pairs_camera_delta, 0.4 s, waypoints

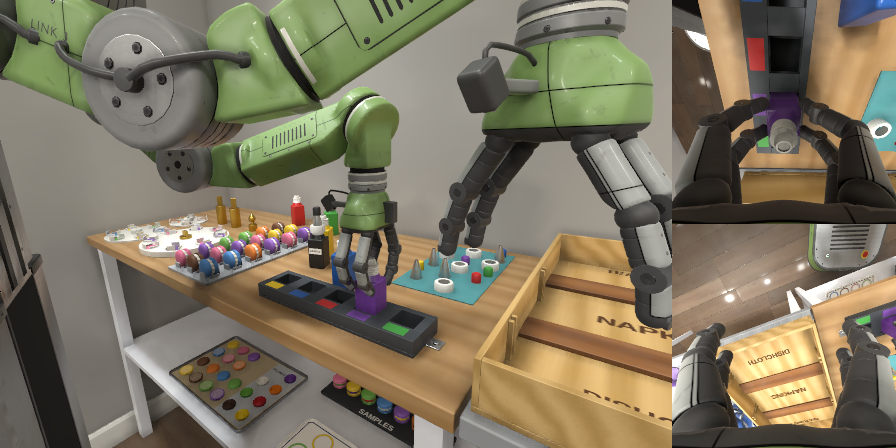R 156 27 263, 4 97 25, -51 -20 84, 126, tips 18 -74 147, 18 74 147, -18 74 147, -18 -74 147. L 55 92 568, 4 97 25, 64 -22 74, 32, tips 19 23 146, 18 -24 146, -18 -25 146, -18 25 146. Base. Camera 1170, -4 -97 -25

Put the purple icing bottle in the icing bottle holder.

R: position x=+0 y=+0 z=+0 rotation rx=+0.0 ry=+0.0 rz=-0.1 | L: position x=+0 y=-1 z=+0 rotation rx=+0.0 ry=+0.0 rz=-0.1 grip=+3 thumb thumb_x=+0 thumb_y=+2 thumb_z=+0 index index_x=+0 index_y=-1 index_z=+0 middle middle_x=+0 middle_y=-2 middle_z=+0 ring ring_x=+0 ring_y=+1 ring_z=+0 | base forward=+0 left=+0 turn_left=+0.0
